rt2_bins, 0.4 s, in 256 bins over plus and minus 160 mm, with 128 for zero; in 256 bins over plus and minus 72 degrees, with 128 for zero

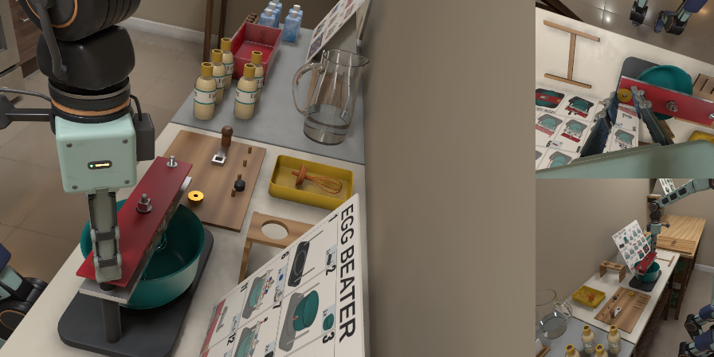R 499 -131 1003, 0 0 -100, -50 86 0, 29. Base. Camera 672 -449 1380, -3 81 -59, 98 15 15

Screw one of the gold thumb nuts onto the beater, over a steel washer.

0 128 129 128 129 128 42 253 128 128 128
